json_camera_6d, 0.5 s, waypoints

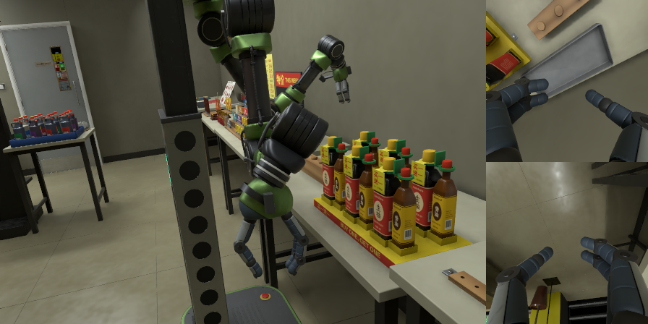R 54 178 577, 13 99 8, 99 -14 7, 42, tips 0 -30 145, 12 29 147, -12 29 146. L 423 -249 1371, 31 92 26, 38 -37 85, 51, tips 0 35 132, 12 -33 132, -12 -34 133. Base. Camera 536, -10 -95 -29
{"right": {"position": [0.054, 0.178, 0.577], "rotation": [-0.077, -0.069, 0.995, 0.988, -0.137, 0.067], "gripper": 0.042, "thumb": [0.000, -0.030, 0.145], "index": [0.012, 0.029, 0.147], "middle": [-0.012, 0.029, 0.146]}, "left": {"position": [0.423, -0.249, 1.371], "rotation": [-0.873, 0.161, 0.461, 0.380, -0.370, 0.848], "gripper": 0.051, "thumb": [0.000, 0.035, 0.132], "index": [0.012, -0.033, 0.132], "middle": [-0.012, -0.034, 0.133]}, "base": [0.000, 0.000, 0.000]}

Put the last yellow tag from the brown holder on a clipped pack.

{"right": {"position": [0.053, 0.178, 0.576], "rotation": [-0.077, -0.069, 0.995, 0.988, -0.136, 0.067], "gripper": 0.042, "thumb": [0.000, -0.029, 0.145], "index": [0.012, 0.029, 0.147], "middle": [-0.012, 0.029, 0.146]}, "left": {"position": [0.423, -0.250, 1.372], "rotation": [-0.873, 0.162, 0.460, 0.377, -0.374, 0.847], "gripper": 0.051, "thumb": [0.000, 0.034, 0.131], "index": [0.012, -0.033, 0.132], "middle": [-0.012, -0.034, 0.133]}, "base": [0.000, 0.000, 0.000]}
